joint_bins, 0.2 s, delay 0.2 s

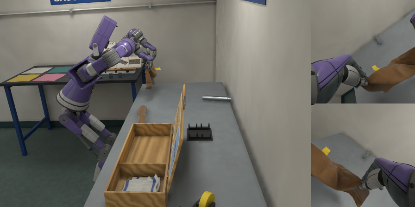R joints 150 34 -91 112 -96 88 -102, 494 -53 1101, -3 0 -100, 100 0 -3, 0, tips 14 43 125, 16 54 126, 7 45 63, -10 43 56. L joints 152 52 -89 115 86 -89 63, 493 164 1126, -3 0 -100, -100 0 3, 0, tips 15 -42 126, 22 -53 126, 4 -49 126, -12 -47 122. Torso joints 366. Base. Camera 795 -2041 1628, -12 92 -37, 99 11 -6

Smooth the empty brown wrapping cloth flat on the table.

122 130 127 136 130 128 133 0 128 128 128 128 128 128 128 128 128 128 128 128 127 130 129 132 134 124 130 1 128 128 128 128 128 128 128 128 128 128 128 128 128 128 128 128
